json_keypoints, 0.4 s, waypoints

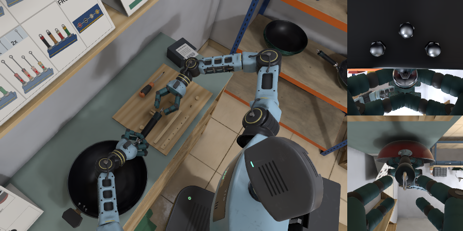R 430 -263 174, 25 92 -31, -97 26 -2, 34, tips 19 -25 131, 19 25 131, -19 24 131, -19 -24 131. L 465 -136 114, -24 -90 -37, 97 -26 0, 19, tips 19 18 108, 19 -18 107, -19 -4 107, -19 4 106. Base. Camera 275 225 1090, 9 -46 -88, -93 -36 9
{"right": {"points": [399.6, -373.1, 211.1, 455.8, -270.0, 174.6, 404.0, -256.1, 173.5], "thumb": [18.9, -24.8, 131.1], "index": [18.6, 24.9, 131.4], "middle": [-18.6, 24.2, 130.9], "ring": [-18.6, -24.4, 130.9]}, "left": {"points": [494.3, -28.6, 158.7, 484.1, -141.2, 113.9, 446.1, -130.9, 114.0], "thumb": [18.6, 17.7, 107.6], "index": [18.6, -17.9, 107.4], "middle": [-18.6, -4.4, 106.5], "ring": [-18.6, 4.4, 106.0]}, "base": [0.0, 0.0, 0.000]}

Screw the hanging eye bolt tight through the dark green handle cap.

{"right": {"points": [383.4, -372.3, 202.3, 427.7, -258.6, 187.1, 399.1, -266.0, 142.6], "thumb": [18.9, -25.3, 131.3], "index": [18.6, 25.7, 130.9], "middle": [-18.6, 24.3, 130.8], "ring": [-18.6, -24.7, 131.0]}, "left": {"points": [494.4, -28.3, 159.3, 476.9, -138.9, 114.3, 453.4, -132.5, 114.4], "thumb": [18.6, 0.7, 94.6], "index": [18.6, 7.0, 80.5], "middle": [-18.6, 16.3, 83.4], "ring": [-18.6, -15.6, 83.1]}}
